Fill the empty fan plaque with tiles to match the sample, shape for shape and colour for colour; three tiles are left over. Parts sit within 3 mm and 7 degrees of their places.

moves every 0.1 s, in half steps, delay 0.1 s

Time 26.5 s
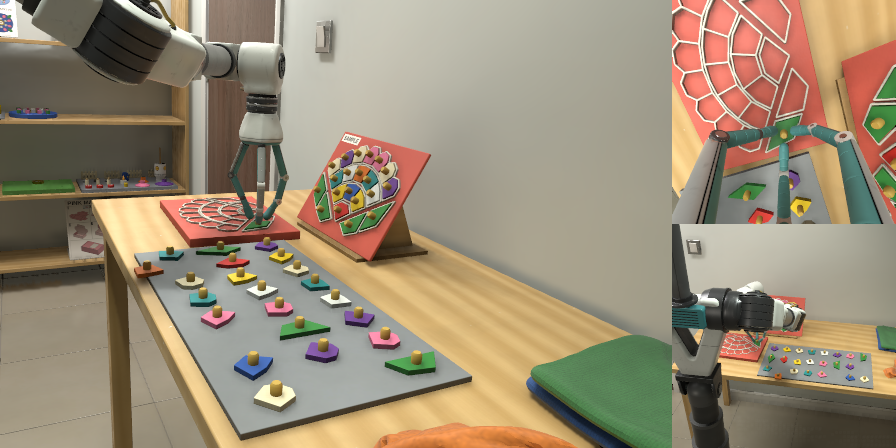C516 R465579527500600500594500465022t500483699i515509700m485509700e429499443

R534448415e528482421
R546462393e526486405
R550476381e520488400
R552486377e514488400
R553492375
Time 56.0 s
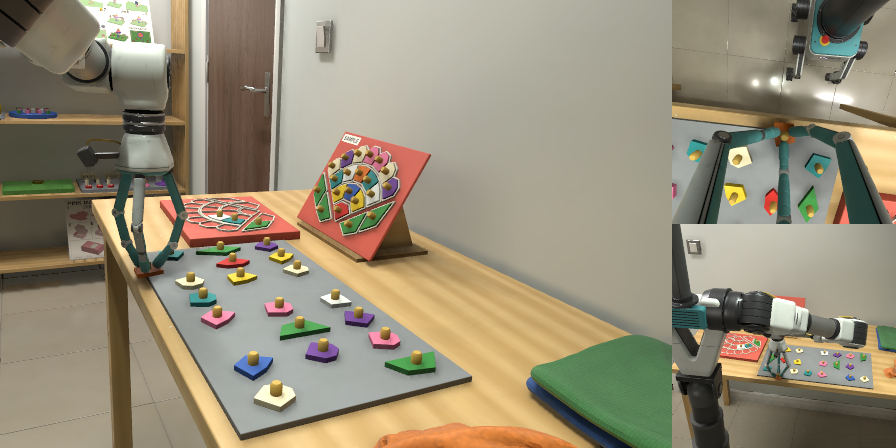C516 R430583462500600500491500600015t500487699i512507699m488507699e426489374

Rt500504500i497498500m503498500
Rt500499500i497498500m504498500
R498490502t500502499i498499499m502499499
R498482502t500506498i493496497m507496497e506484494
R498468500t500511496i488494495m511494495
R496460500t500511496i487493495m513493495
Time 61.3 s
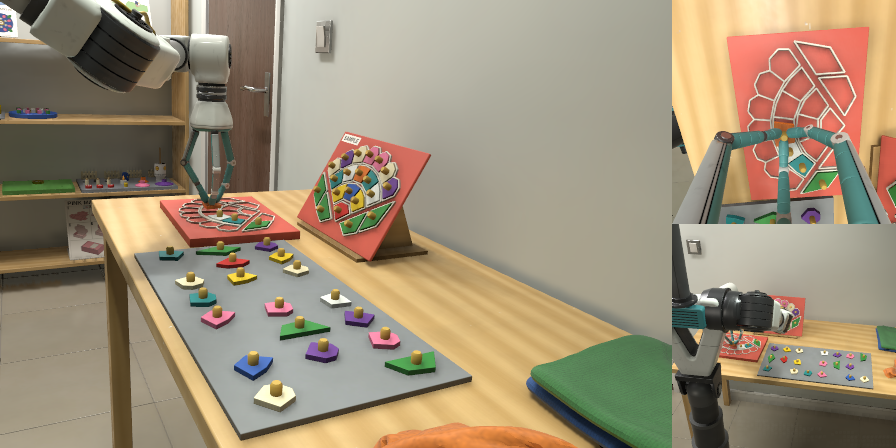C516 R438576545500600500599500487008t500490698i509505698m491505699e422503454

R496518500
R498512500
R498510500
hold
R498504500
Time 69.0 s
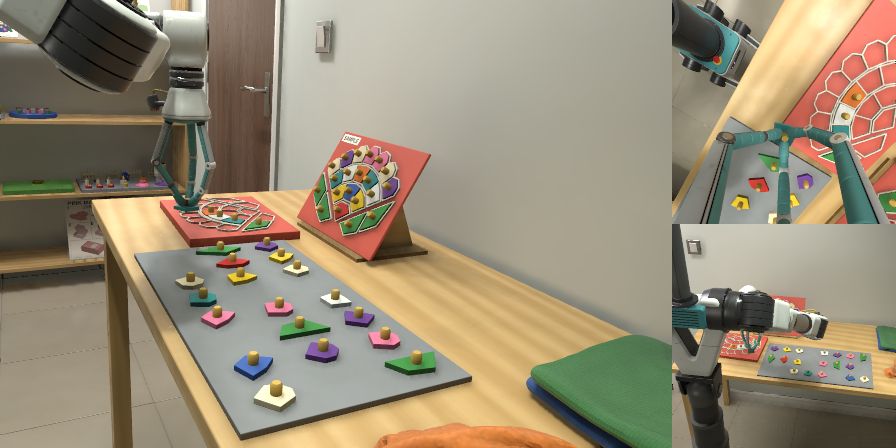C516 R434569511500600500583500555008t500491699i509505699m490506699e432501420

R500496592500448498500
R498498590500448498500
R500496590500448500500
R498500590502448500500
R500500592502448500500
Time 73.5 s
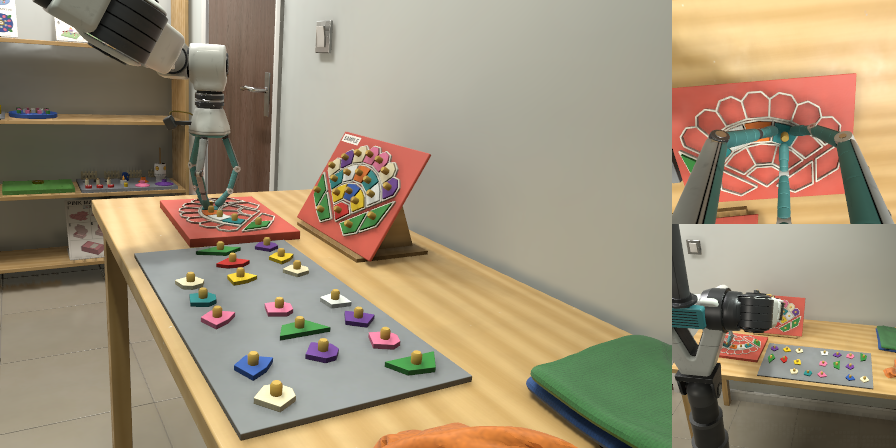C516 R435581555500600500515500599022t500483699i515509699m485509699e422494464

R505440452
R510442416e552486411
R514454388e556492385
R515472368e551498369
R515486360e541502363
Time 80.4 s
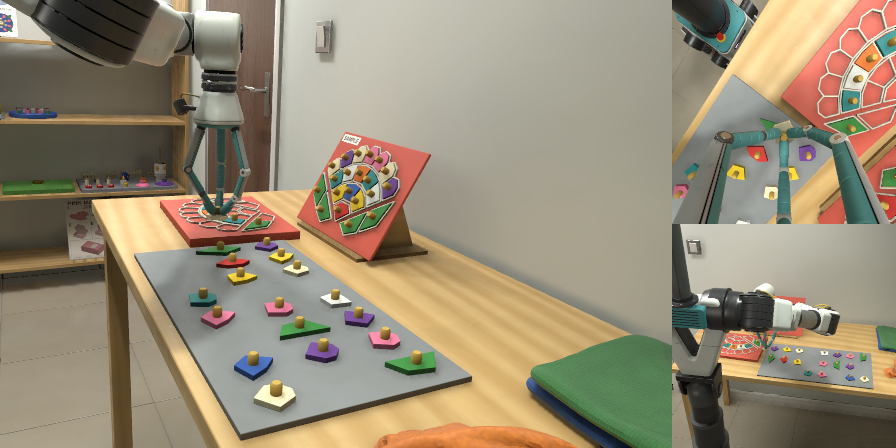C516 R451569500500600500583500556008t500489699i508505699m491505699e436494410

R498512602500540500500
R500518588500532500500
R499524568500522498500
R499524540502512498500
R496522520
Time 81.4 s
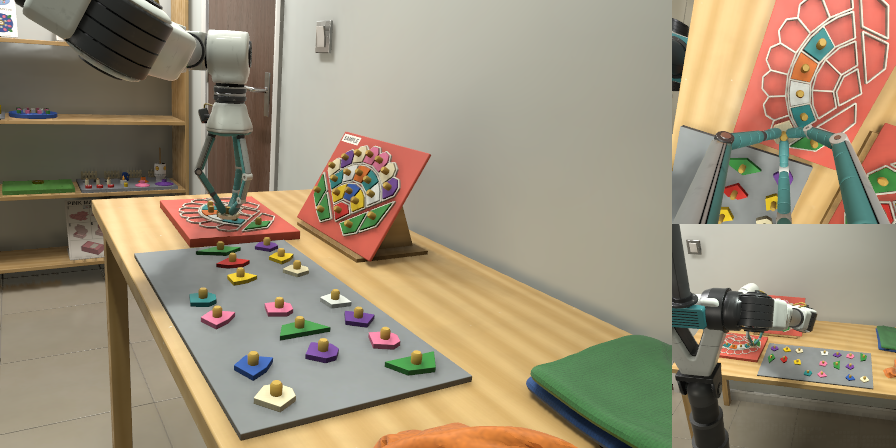C516 R451575522500600501595500531008t500489699i508505699m491505699e433498431

R498502500
R498508500
R498516500
R496522500
R496522500
R496518500
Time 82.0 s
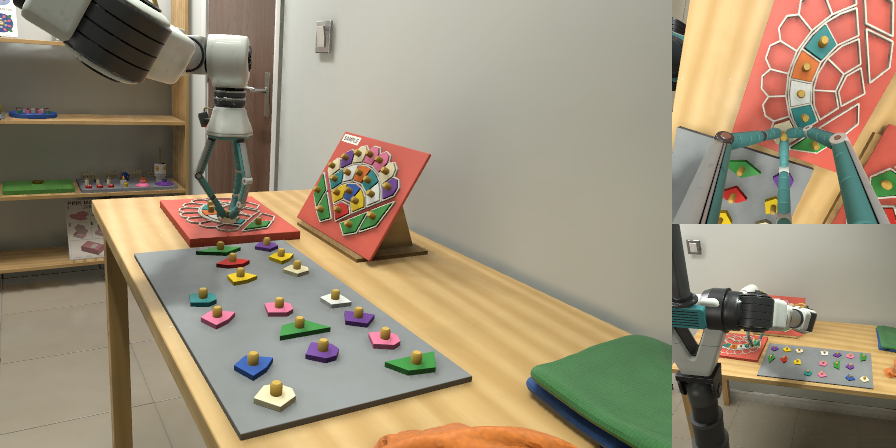C516 R451577522500600501595500531008t500489699i508505699m491505699e432499431

R498512500
R498510500
hold
R498504500
hold
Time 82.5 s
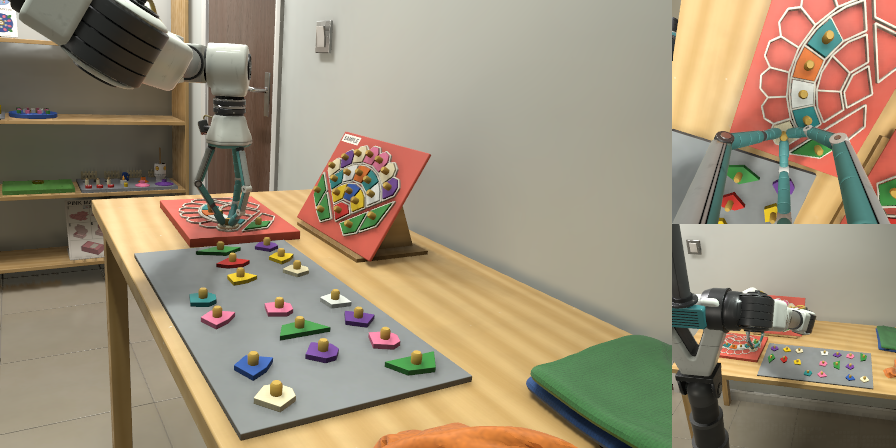C516 R451581521500600501595500531008t500489699i508505699m491505699e431500432

Ri488492495
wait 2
Rt500505498i494496497m506496497
Rt500501500i499500500m500500501
Rt500499500i501501500m499501500
Rt500498500i501501500m498501500
Rt500498500i502501500m498501500
Rt500497500i502501500m497501500
Rt500496500i504502500m496502500
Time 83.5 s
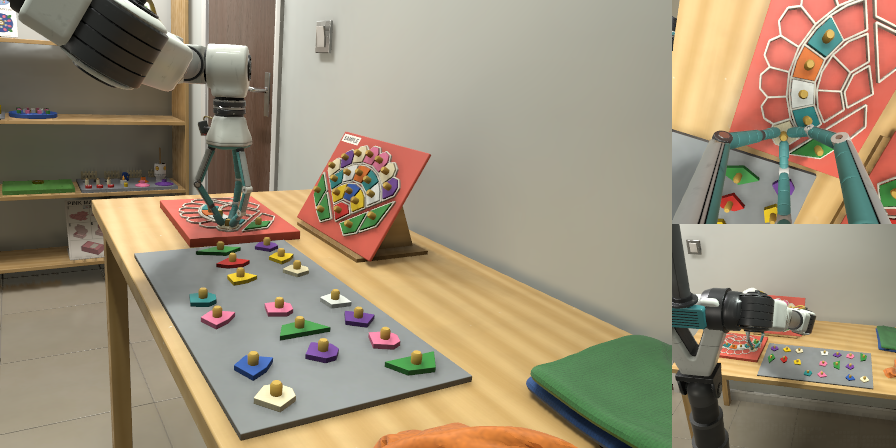C516 R451581521500600501595499531012t500487699i510506699m489506699e431500432

Rt500495500i504502500m496503500
Ri504502500m496502500
Ri503502500
R498492500498498500500
R498478500498492500500i499499500m501500500
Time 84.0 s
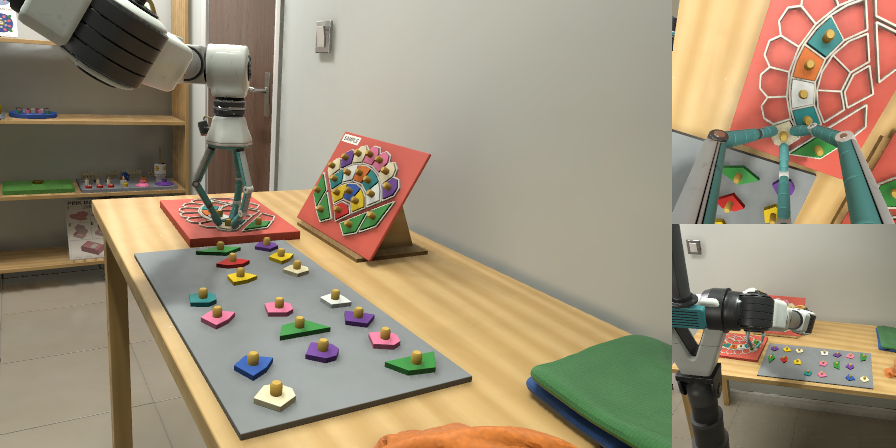C516 R451581521500600501595500531023t500482699i515509699m485509699e431500432

R502460490498482500500t500505499i492496498m507496498
R509442472500472500500t500509497i487492496m512493496
R523438440500464500500t500500501i502501501m499501501e529460439
R536446407500460500500e530458411
R546462385498458500500m492505503
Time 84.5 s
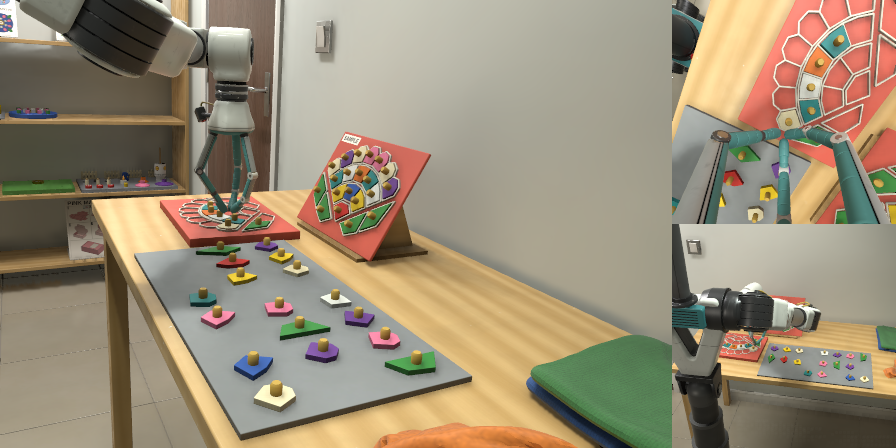C516 R454573516501600500589500545011t500486698i509505698m490506698e434497427

R549478373498456502500
R551488367498456502500
R553494367500456500500
R551496365500458500500
R551498367500458500500e492462392
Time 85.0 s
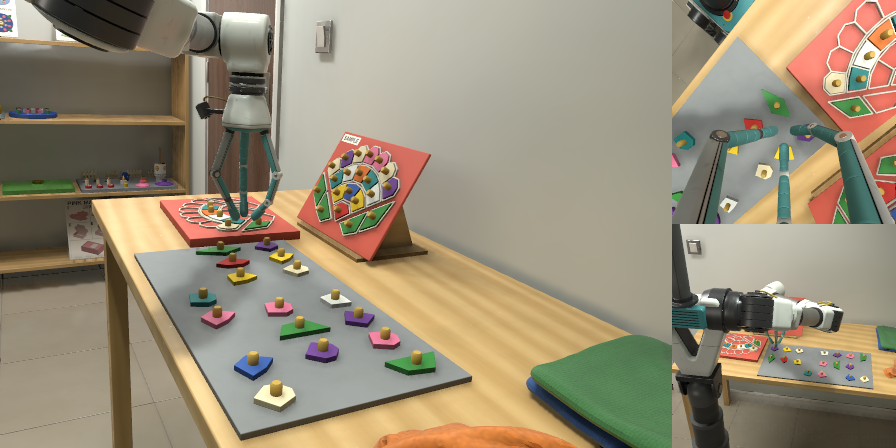C516 R465569490500600500571500570022t500483700i515509699m485509699e437490405

R553498367498458500500
R553496367498456500500
R553496367498456500500
R551496365500456500500
R551498367500458500500
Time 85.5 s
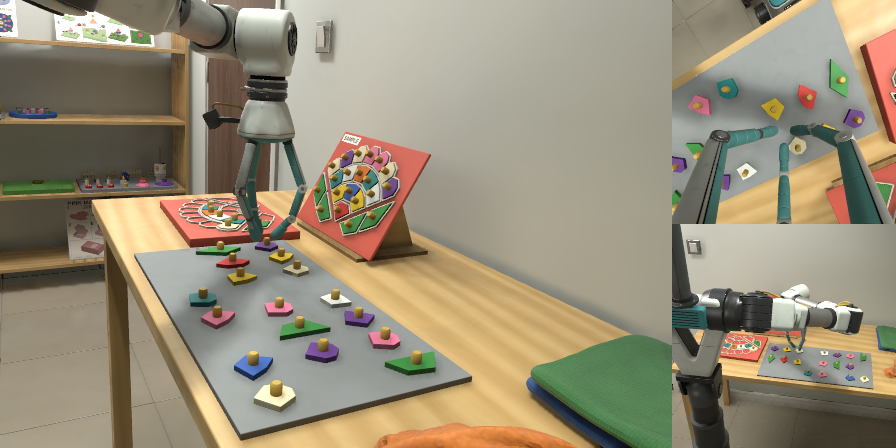C516 R475569465500600500550500587022t500483700i515509699m485509699e434482384

R553498365500458500500
R553496367500458500500
R553496365498456500500
R553496367500456500500e477464446
R553498367498456500500
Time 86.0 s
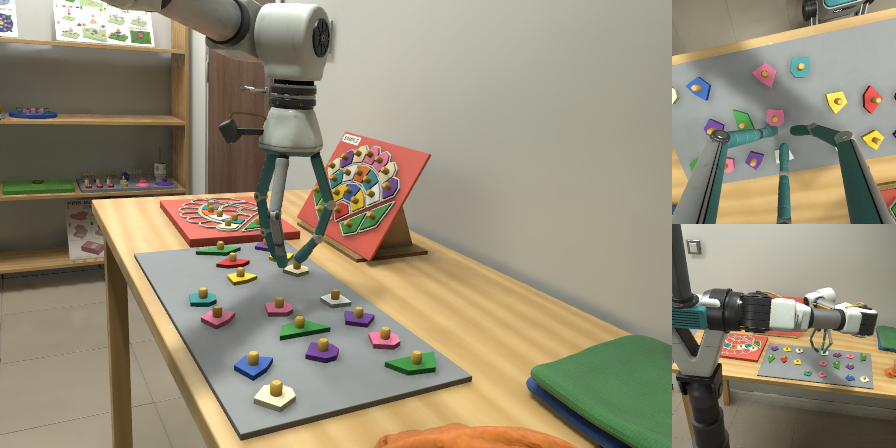C516 R487569435500600500519500598022t500483700i515509699m485509699e429476369

R553504367500458498500
R551512367500460498500
R546524381500466498500
R536536407500476500500
R523542440498484500500
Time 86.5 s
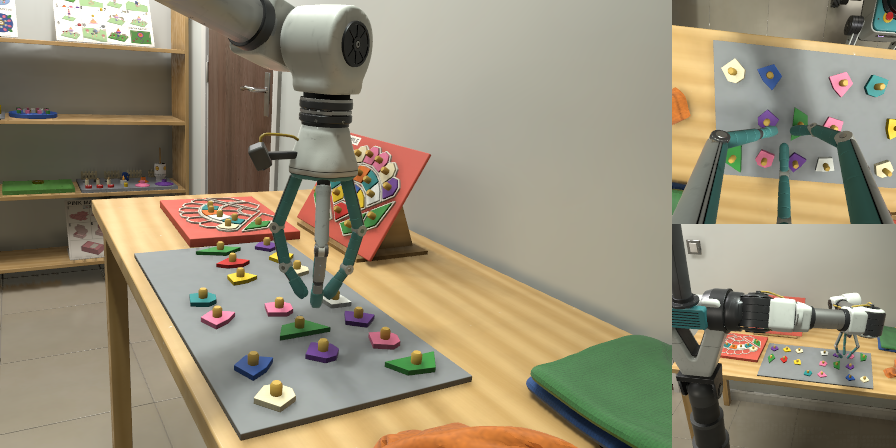C516 R498572409500600501491499600022t500483700i515509699m485509699e425471360

R509538468
R502526488
hold
hold
hold
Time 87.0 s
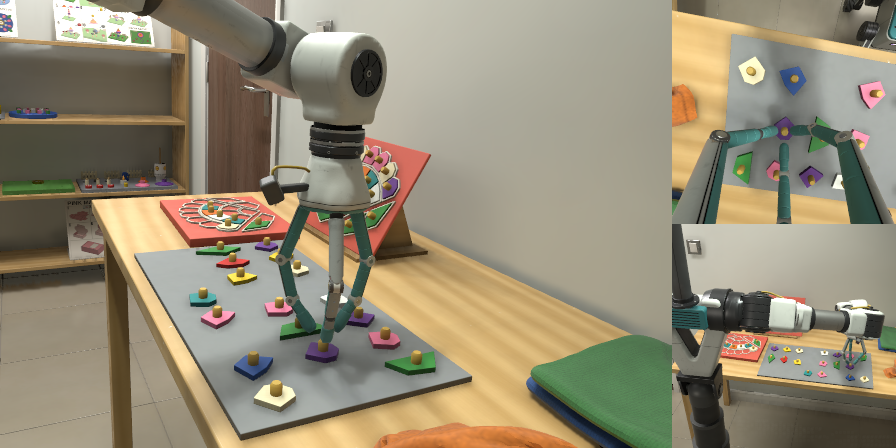C516 R501579403500600500486500599022t500483700i515509699m485509699e424473361

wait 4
R496496502
hold
hold
hold
R498500500
R498506500
R498516500
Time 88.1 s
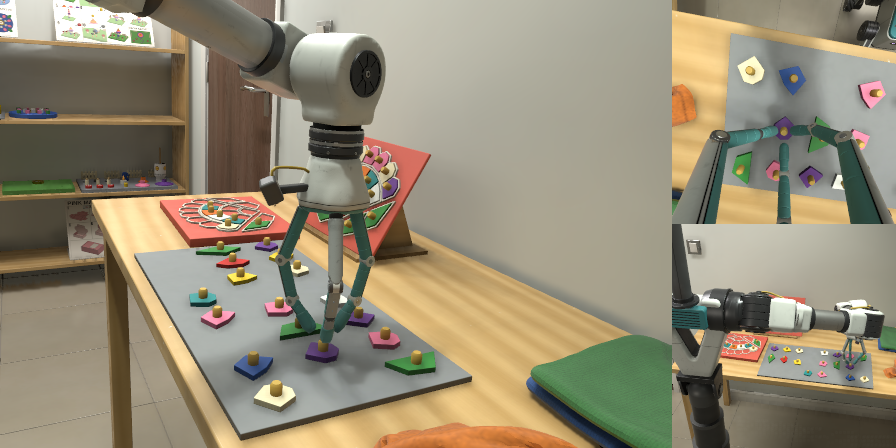C516 R501579404500600500486500599022t500483700i515509699m485509699e424473361

R496522500
R496520500
R496514500
hold
hold
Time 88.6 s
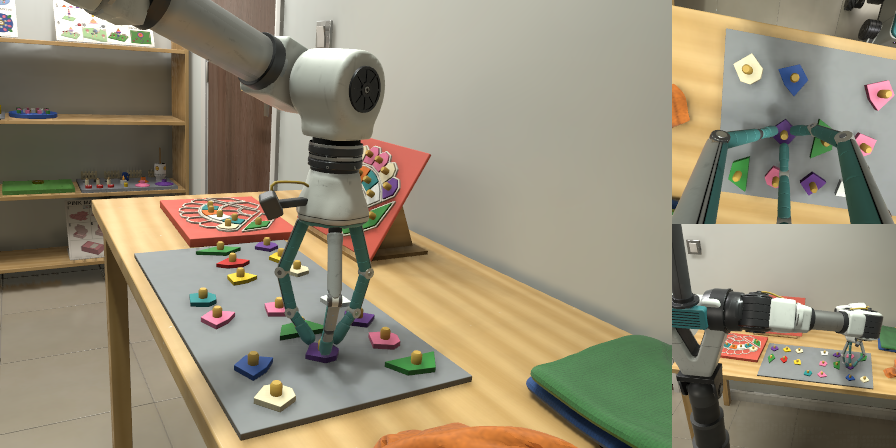C516 R501583403500600500486500599022t500483700i515509699m485509699e425475362

hold
Rt500503500i498499500m502499500
Rt500506500i496498500m504498500
hold
Rt500506500i496498500m504497500
Rt500506500i496497500m504497500
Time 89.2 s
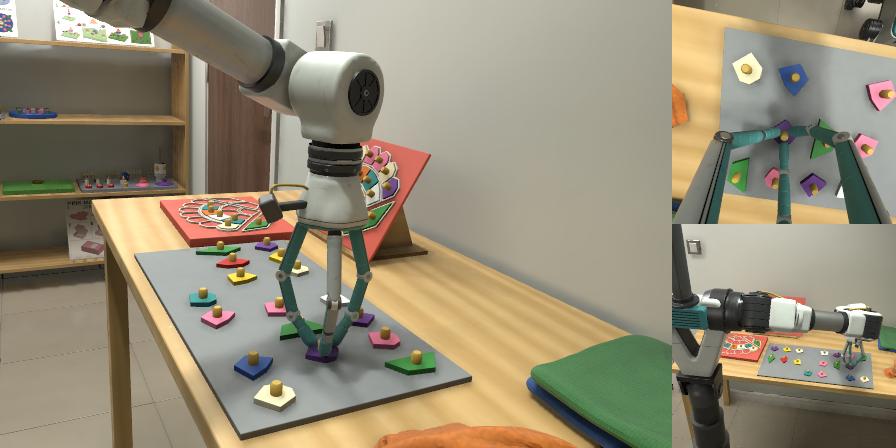C516 R501583403500600500486500599014t500488700i512507699m488507699e425475362

Rt500506500i496497500m504497500
R498496502t500503499i497498499m503498499
R498490502t500506497i492495496m508495496
R498480502t500510495i487492494m513492494
R498468500t500511495i486492494m514492494
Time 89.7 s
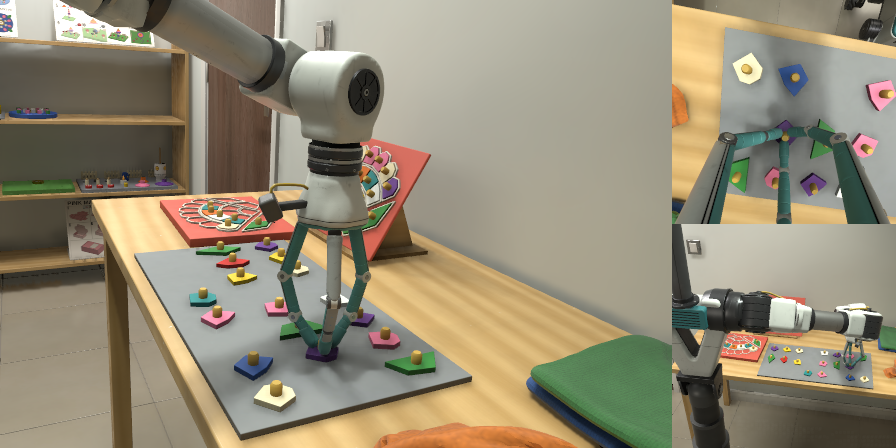C516 R501583404500600500486500599009t500491700i510506700m490506700e425475362

R496458500
R496462500i486492494
R496470502
R496484502502500500500
hold
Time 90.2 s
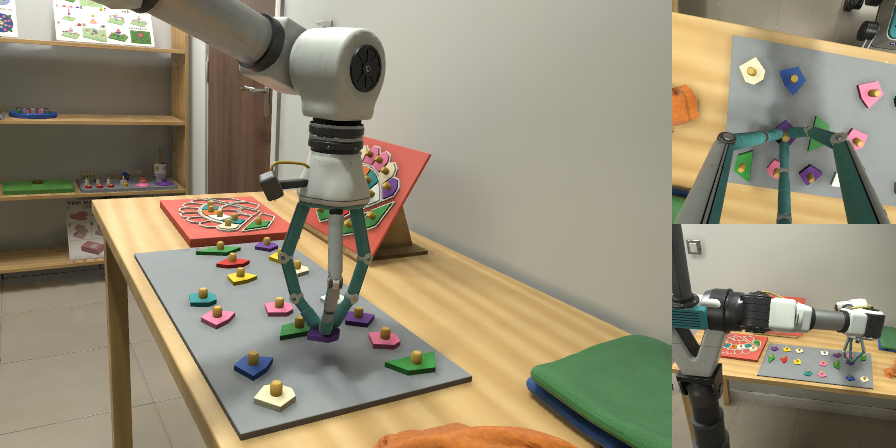C516 R501577404500600500486500599008t500492699i510506699m490506699e424473360

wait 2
R498496500
hold
R498490502498504500500
R496480504498510500500
R490470516498520500500
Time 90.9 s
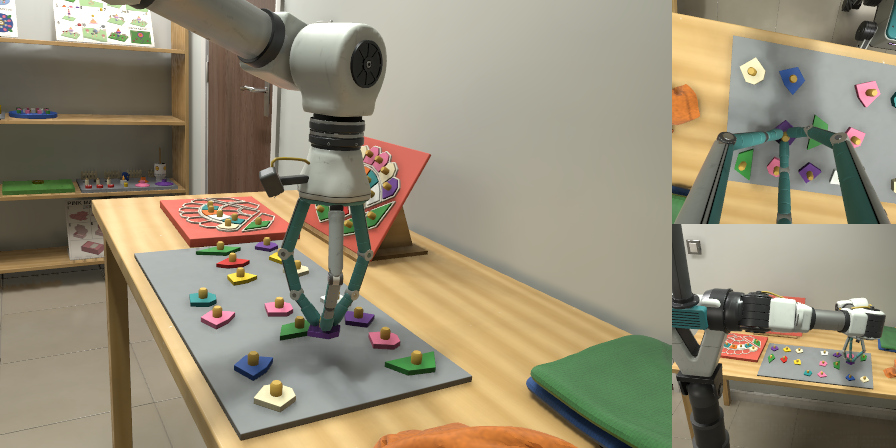C516 R501576403500600500487500599008t500492699i510506699m490506699e424473360

R481462534500532500500
R469464561500542500500
R458470583500548500500t500509497i485493494m514492494e508496510
R452478597500548500500
R448486605500550500500
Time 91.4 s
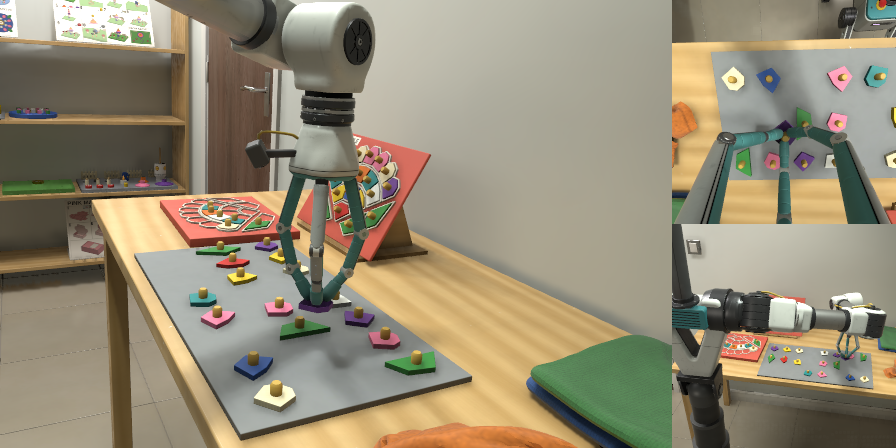C516 R497570411500600500509500600008t500492699i510506699m490506699e424471360

R446492605500550500500
R444496607500550500500
R444496607500548502500
R446496607500548502500
R446496607500550500500
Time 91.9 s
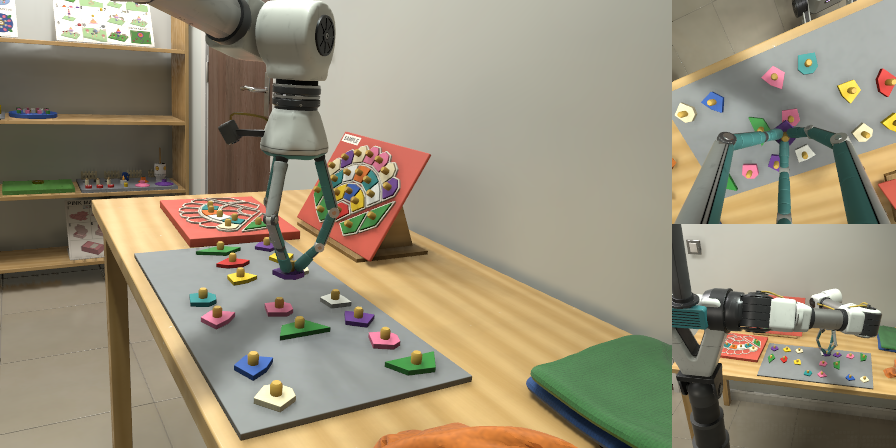C516 R487569432500600499542500591008t500492699i509506699m490506699e427474365

R446498609500550500500e521524548
R446498609502550500500
R446496607500550500500
R446498607500550500500
R446496607500550500500
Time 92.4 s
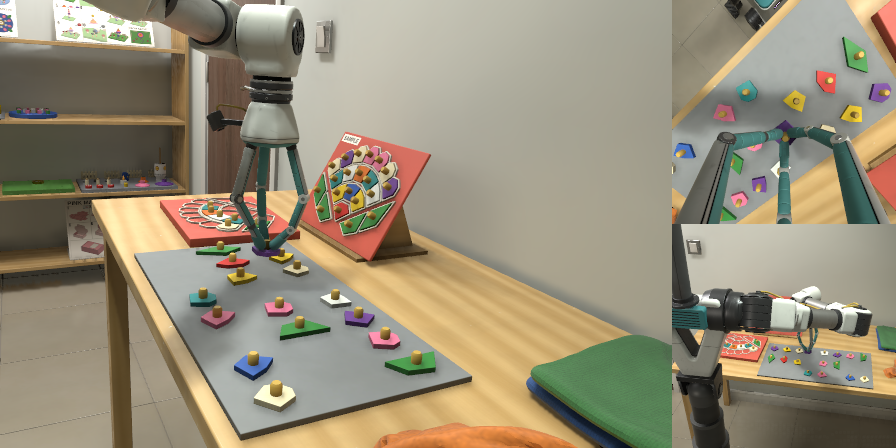C516 R476569454500600500570500571008t500492699i509506699m490506699e432480376

R446498607500548500500
R446498607500548500500
R446498607500548500500e512532574
R446498607500550498500e510530576
R446496607502550498500e510526582
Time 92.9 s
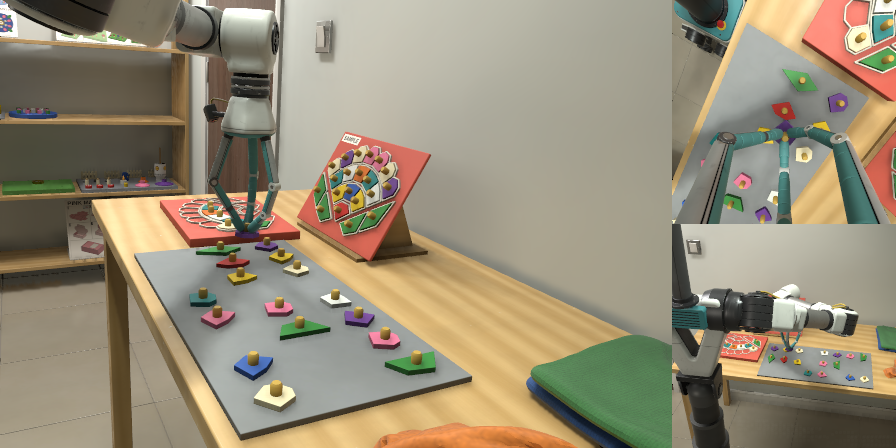C516 R466569476499600499590501543008t500492699i509506699m490506699e435487390

R446496607502550500500
R446496607502550500500
R446498605500550500500
R446498607500550500500
R446500607500548498500
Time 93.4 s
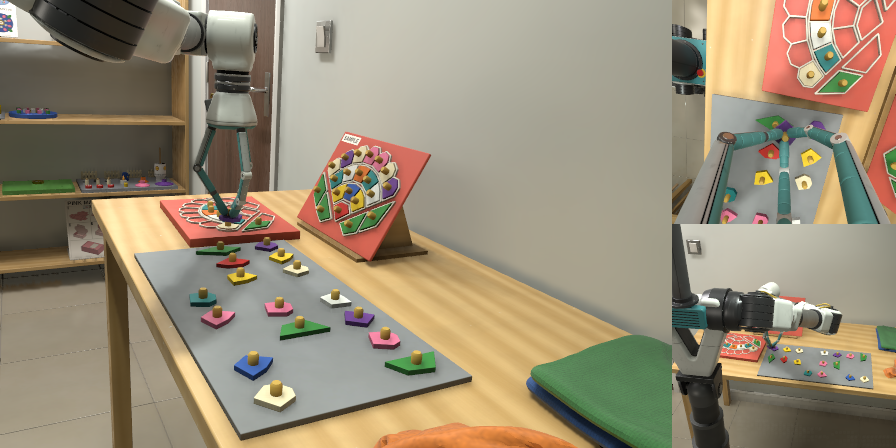C516 R455569497499600500600501509008t500492699i509506699m490506699e436493408

R446502607500548498500
R446508605500546498500e484522596
R450514597500538500500
R458522581502528500500
R471524557502516500500
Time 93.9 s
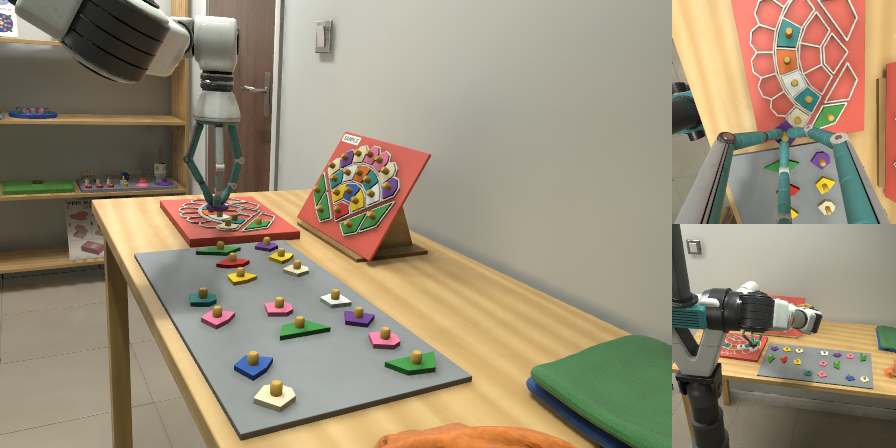C516 R445570518500600499597500477008t500492699i509506699m490506699e433498428

R483524530
R492518512
hold
hold
hold
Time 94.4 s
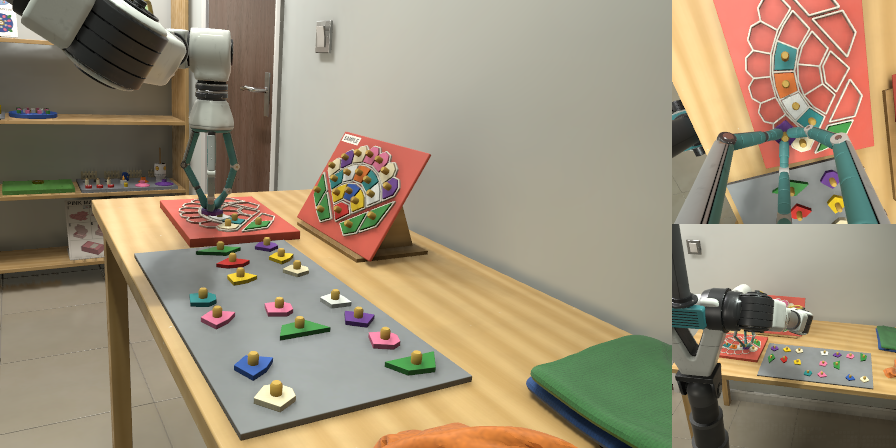C516 R442575526499600500595501470008t500492699i509506699m490506699e430501434

hold
Rt500508498m515493494
hold
hold
hold
hold
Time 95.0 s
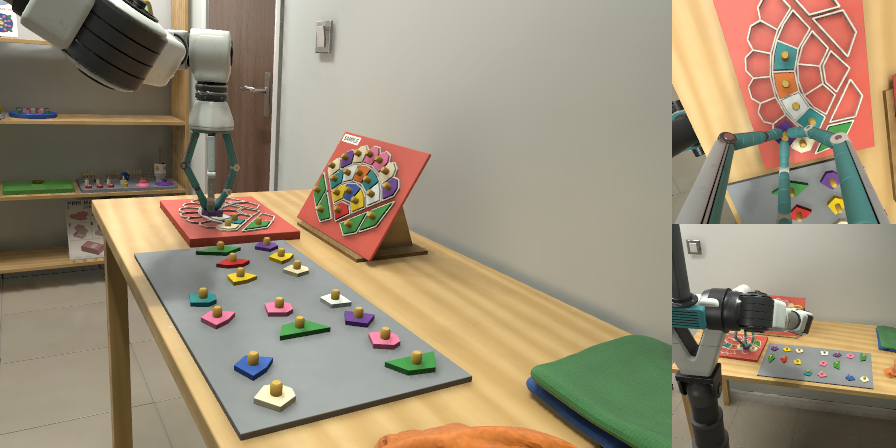C516 R442575526499600500595501470008t500492699i510506699m491506699e430501434

R498504500
R496510500498502500500
R496516500
R496520500
R496520500
R498518500
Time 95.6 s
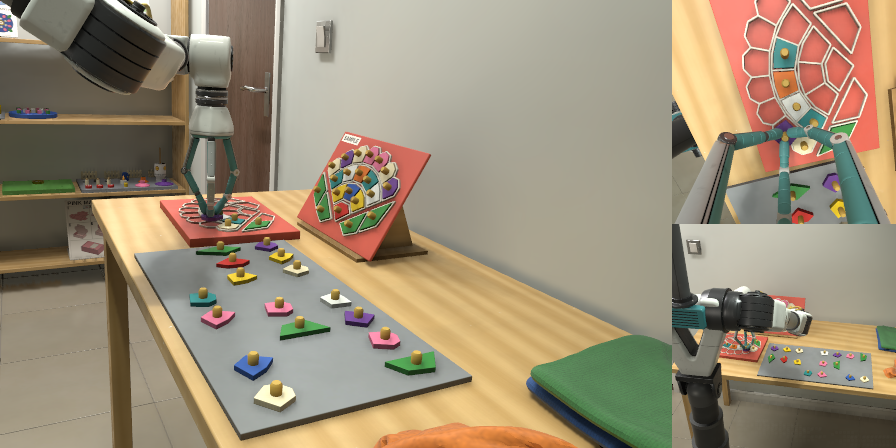C516 R442578525499600500595501469008t500492699i510506699m491506699e429502435

R498514502
R498510502
hold
R498504500
hold
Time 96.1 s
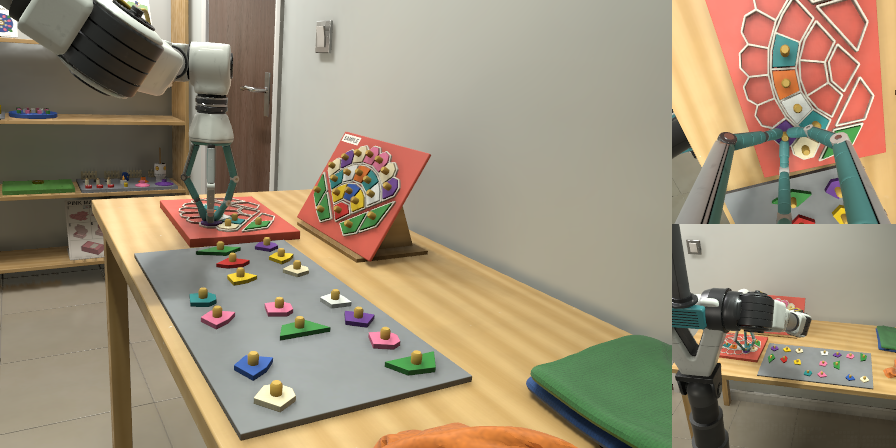C516 R441581526499600499595501469008t500492700i510506699m491506699e429503435

Ri484493493m514492494
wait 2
Rt500504498i492497497m507496497
Rt500501500i500500501m501500500
Rt500499500i501501500m499501500
Rt500498500i501501500m499501500
Rt500498500i502501500m499501500
Rt500497500i502501500m498501500
Rt500492500i506503500m495503500
Rt500491500i507504500m496502500
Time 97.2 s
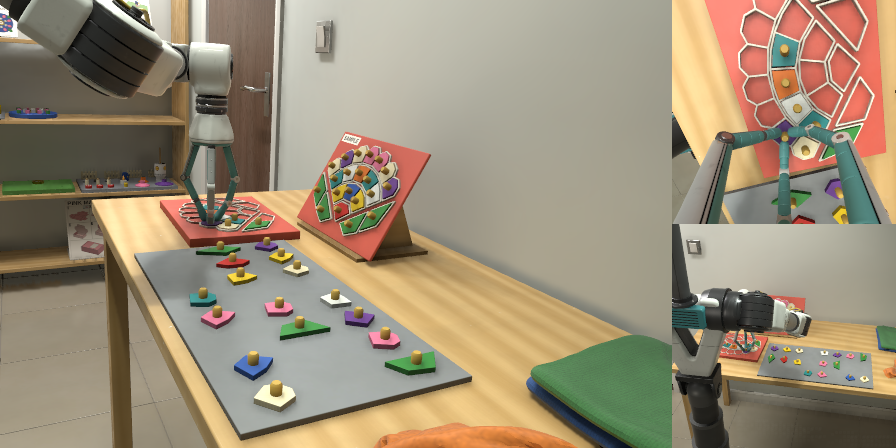C516 R442581526499600500595501469013t500489700i512507699m488507699e429503435

Rt500492500i506504500m498501500
Rt500498500i504503500
R496490500t500502500
R496478500502500498500i500500501
R502460488i497498500
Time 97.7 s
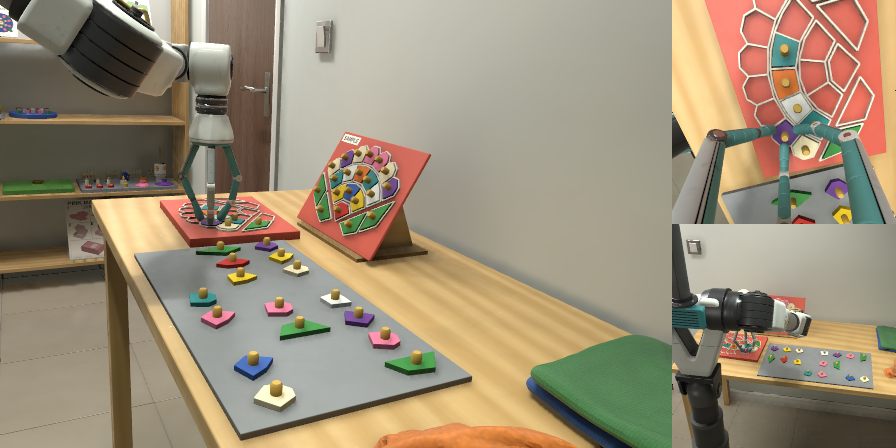C516 R441581525499600499595501469027t500480700i519511699m485509699e429503435

R509442466i496497500
R519440434e527474431
R530448401e526472403
R536464377e522474382
R541478365e511478372
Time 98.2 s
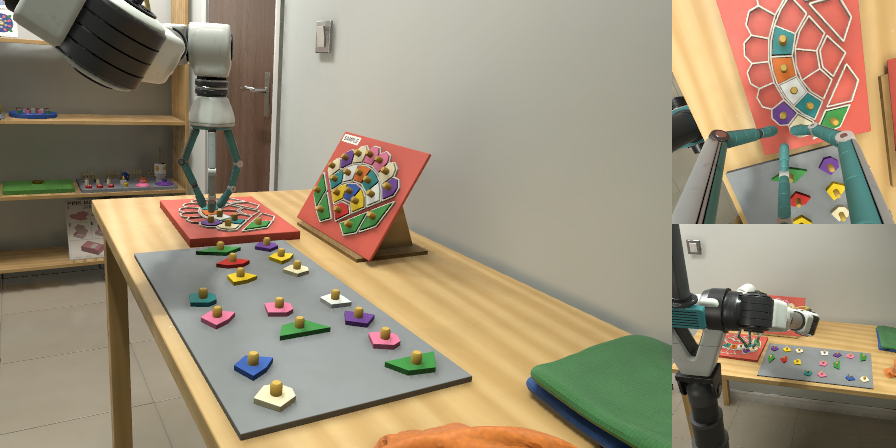C516 R444572517500600501595500469023t500482700i516509699m485509699e432500425

R541490361e503478370
R543494361e497474370
R541498359
R541498359
R541496359
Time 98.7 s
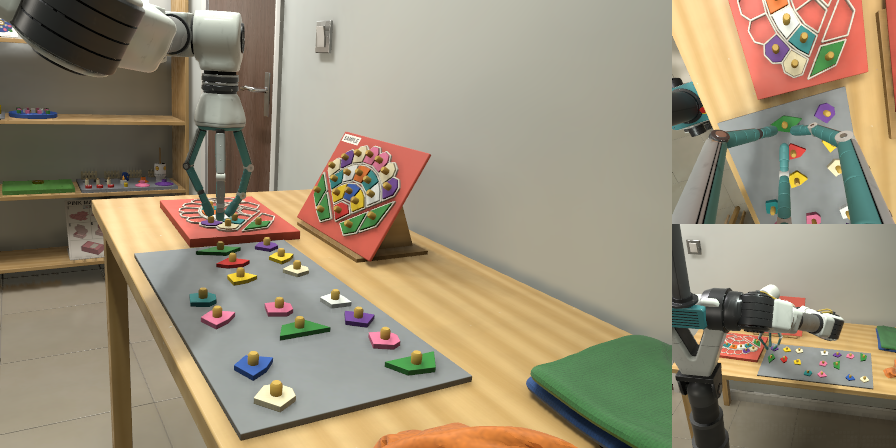C516 R453569489500600501595500469023t500482700i515509699m485509699e433495399

R541496359
R541496361
R543498359
R543498359e468444399
R543498359
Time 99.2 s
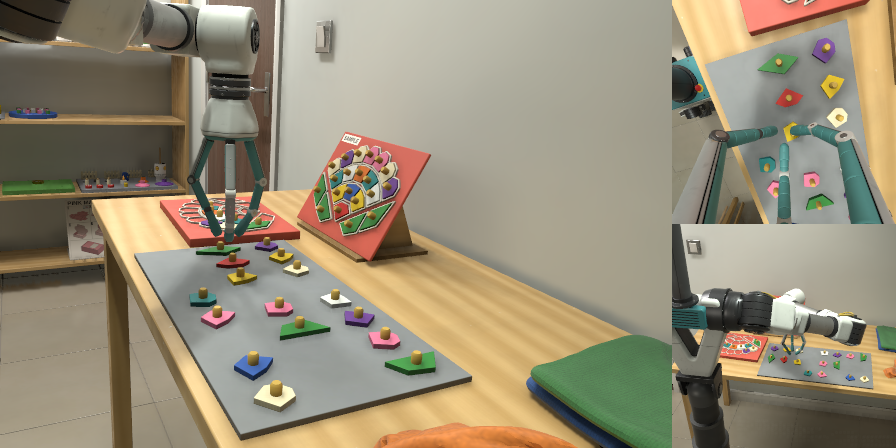C516 R461569464500600501595500469023t500482700i515509699m485509699e428488375

R541496359
R541496361
R543496359
R541498359
R543496359
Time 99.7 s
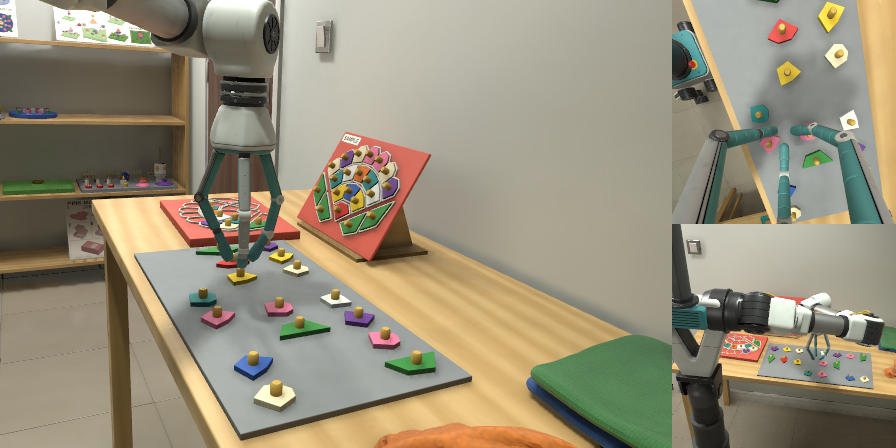C516 R472569432500600501595500469023t500482700i515509699m485509699e421477358

R543496359
R543498359
R543498359
R541502361
R541510361
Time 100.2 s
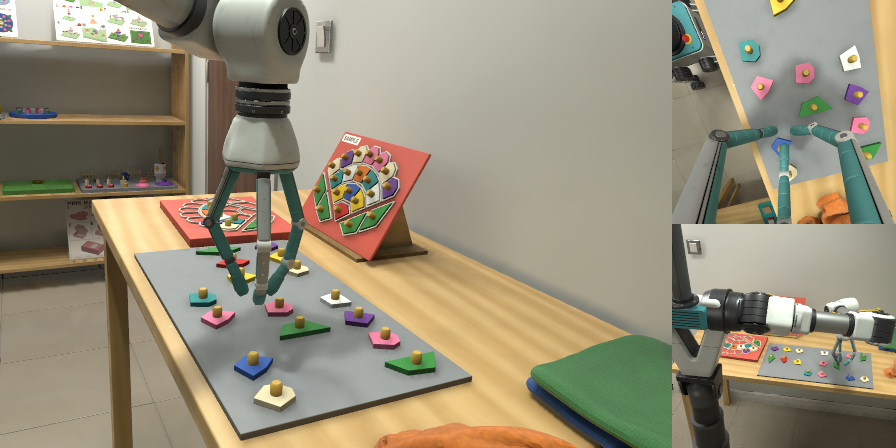C516 R481569404500600501595500469023t500482700i515509699m485509699e413467347

R535522375
R528538401
R519542434
R507538466
R502526488
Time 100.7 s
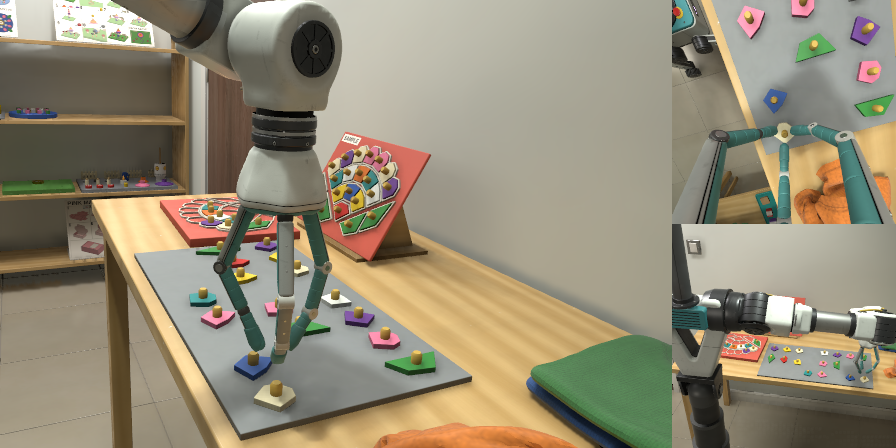C516 R488575380500600501595501469023t500482700i515509699m485509699e411465344

hold
hold
hold
hold
hold
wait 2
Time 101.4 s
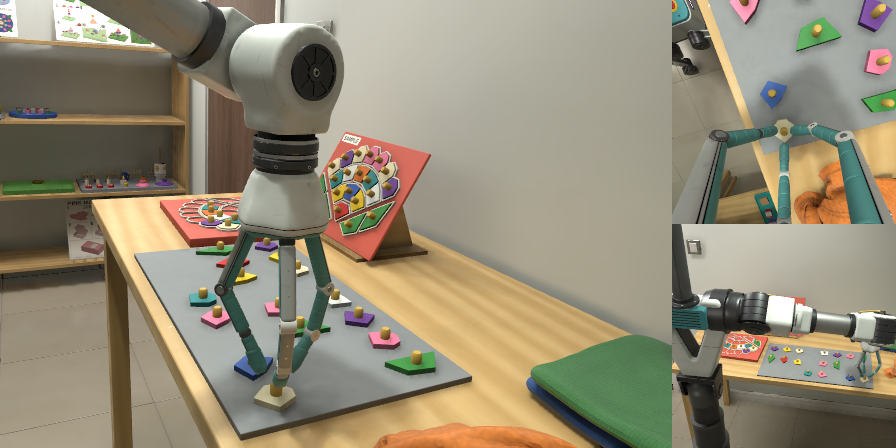C516 R489579378500600500595500469023t500482700i515509699m485509699e411466345

hold
R498500502
R498506502
R496516502
R496522500
R496520500
R498514500
